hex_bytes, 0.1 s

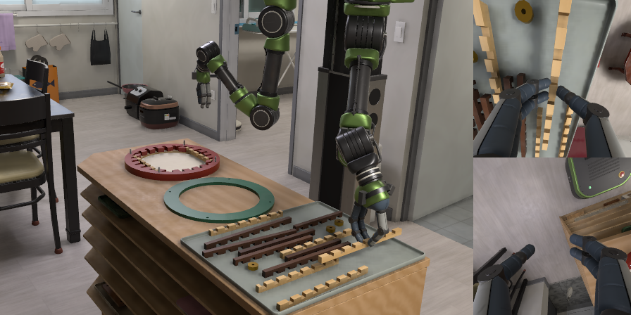R -129 558 2378, 0 100 0, 34 0 -94, 54, tips 0 -36 145, 12 35 147, -12 35 147. L 342 628 1267, 0 100 0, 59 0 -81, 7, tips 0 13 145, 12 -10 147, -12 -11 147. Base. Camera 1527, 1 32 95, 100 -3 0

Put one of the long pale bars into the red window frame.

8008008008008008009338008008008008008008008008007BF6977BA8187F78A8FFF800800800800800800800800800800800800
